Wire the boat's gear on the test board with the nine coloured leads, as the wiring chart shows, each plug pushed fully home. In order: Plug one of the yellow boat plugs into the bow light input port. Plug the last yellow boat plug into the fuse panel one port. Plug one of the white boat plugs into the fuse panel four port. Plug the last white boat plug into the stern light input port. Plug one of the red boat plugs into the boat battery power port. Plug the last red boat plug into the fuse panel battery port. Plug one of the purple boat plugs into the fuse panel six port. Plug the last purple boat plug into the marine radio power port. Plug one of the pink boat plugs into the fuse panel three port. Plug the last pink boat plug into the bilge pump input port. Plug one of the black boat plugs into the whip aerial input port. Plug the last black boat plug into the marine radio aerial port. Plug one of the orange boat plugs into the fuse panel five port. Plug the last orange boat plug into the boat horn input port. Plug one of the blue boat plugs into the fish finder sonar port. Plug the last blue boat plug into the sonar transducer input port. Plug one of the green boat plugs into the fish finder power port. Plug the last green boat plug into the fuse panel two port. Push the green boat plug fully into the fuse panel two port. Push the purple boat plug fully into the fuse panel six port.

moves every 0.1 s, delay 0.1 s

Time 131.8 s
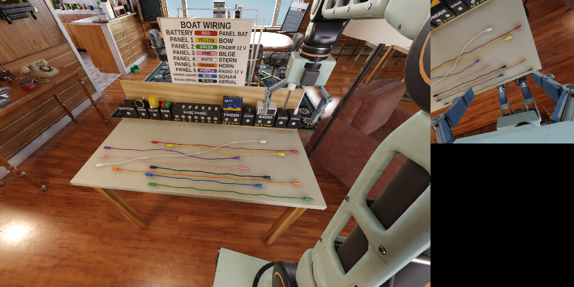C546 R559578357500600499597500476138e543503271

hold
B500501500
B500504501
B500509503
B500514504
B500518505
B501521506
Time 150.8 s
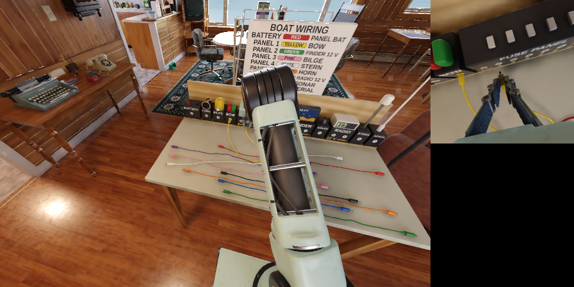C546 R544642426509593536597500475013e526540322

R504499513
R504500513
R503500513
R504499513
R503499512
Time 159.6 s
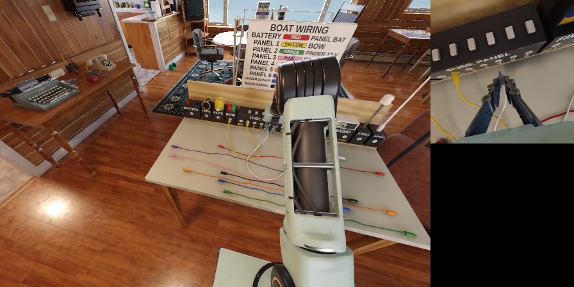C546 R573643418509593536597500476013e541536320

R505500514
R504500513
R504500513
R504499513
R504498514
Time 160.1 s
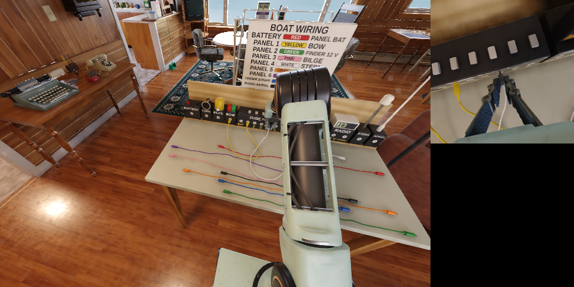C546 R575643424509593535597500476013e543541325

R503498511
R502498506
R501500502
R500500500
hold
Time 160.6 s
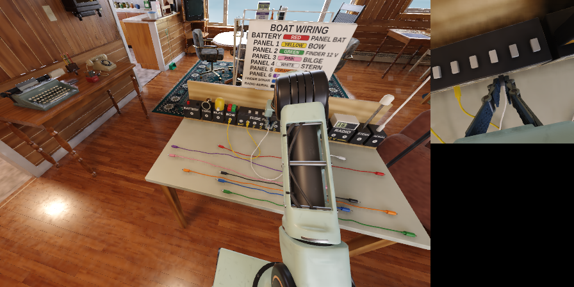C546 R575643425509593535597500476013e543541324

hold
R501500501500500500514
R501500501501500500509
R500500500
R499500499500500500500
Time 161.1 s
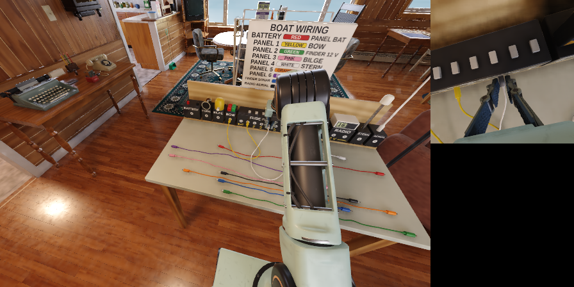C546 R575643425509593536597500476022e543541324

R499498498
R501487492500503500500e492490493
R505474483500506499500
R519470472501512499500
R537473464501518499500
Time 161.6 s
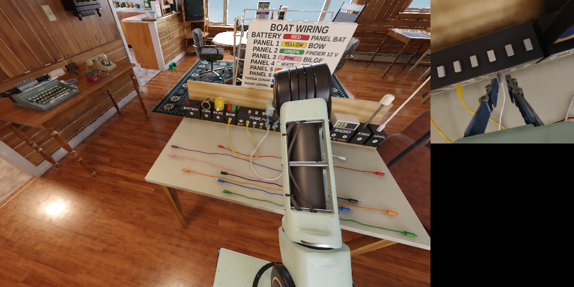C546 R577635420512592536595499470022e539533318

R550479463500522498500
R554483465500524498500
R557488467500526498500
R559490468501527498500
R559493469501527497500
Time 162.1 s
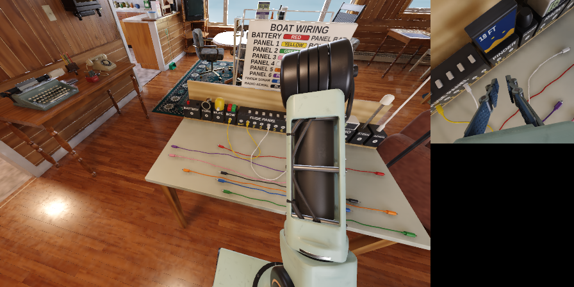C546 R605625401529591529573498432022e540528314

R561493469501528497500e503513512
R561495471501528497500
R560496473501527497500
R561498473501527497500
R562500473501527497500
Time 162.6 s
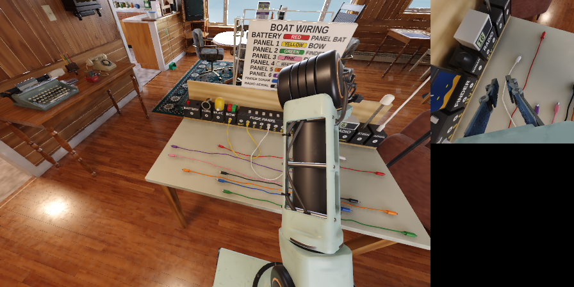C546 R638622385544589512530498405022e546537321

R562502475501526497500
R562504477501524497500
R562508478501523498500
R557512482501520498500
R544515489501515498500
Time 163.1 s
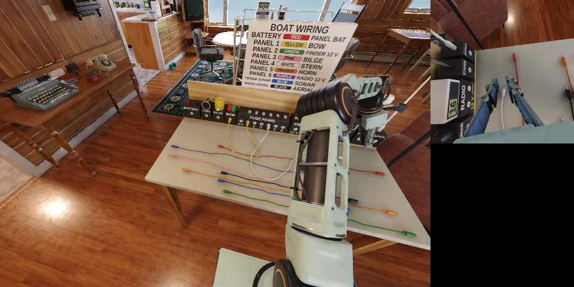C546 R671625372548587490483498401022e571556326

R530516496501510498500
R514510500501505498500
hold
hold
hold
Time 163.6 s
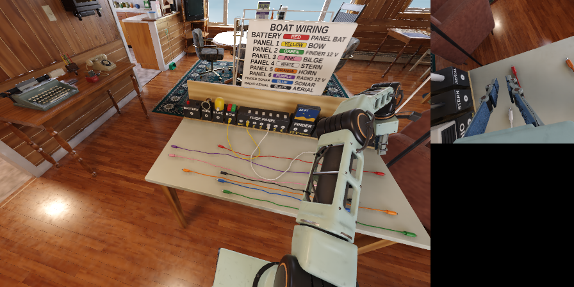C546 R682630370548586485470500405022e580565326

hold
hold
R500500501
R500500501
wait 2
R484496499
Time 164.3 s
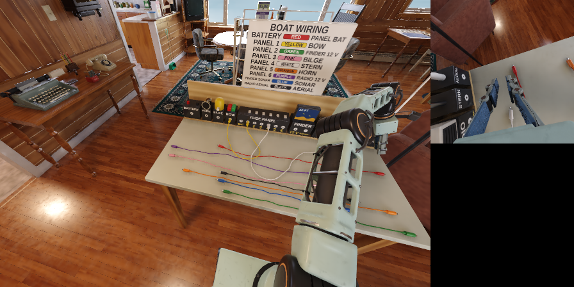C546 R682630371548586485470500405022e580565326

R466493497
R448489495500499500500e441466509
R439491493
R434492493
R432493493499500500500
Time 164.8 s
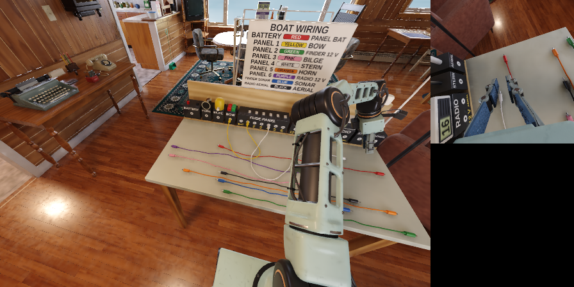C546 R658626368548586486472501404022e550548328

R432494492499499501500
R432496493
R432497493499500501500e446486483
R431498494499499500500
R432498493
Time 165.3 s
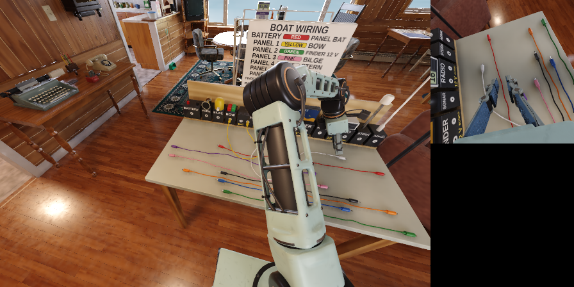C546 R622624364549587488474501404022e520537318

R432499493499500501500
R431501493499500501500
R432501493
R431502494499499501500
R432503494e462501472
